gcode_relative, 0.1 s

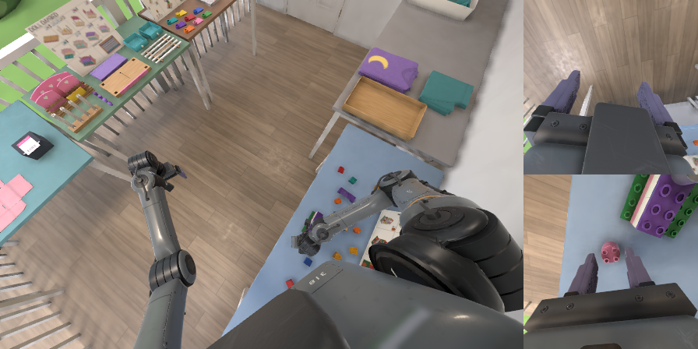R 79 -164 803, 0 -1 -100, -58 -81 0, 44. L 607 188 980, 0 0 -100, 0 -100 0, 94. Base. Camera 205 -28 1731, 27 -17 -95, -53 -85 0

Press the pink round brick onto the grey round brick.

T1 G91 G1 X0.0 Y-0.2 Z-7.2
